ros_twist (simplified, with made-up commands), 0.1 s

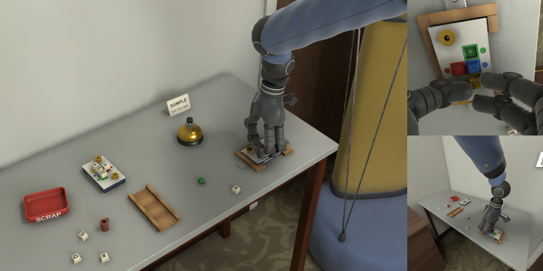R 302 -588 31, 8 -11 -99, 94 35 3, 3, tips 0 -15 159, 15 14 161, -15 7 158. Camera 1293 -825 919, -77 7 -64, 9 100 0

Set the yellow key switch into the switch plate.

twist: {linear: {x: 0.001, y: 0.001, z: -0.016}, angular: {x: 0.00, y: 0.00, z: 0.00}}
gripper: {position: 0.000}
thumb: {thumb_x: 0.000, thumb_y: 0.000, thumb_z: 0.000}
index: {index_x: 0.000, index_y: 0.000, index_z: 0.000}
middle: {middle_x: 0.000, middle_y: 0.000, middle_z: 0.000}
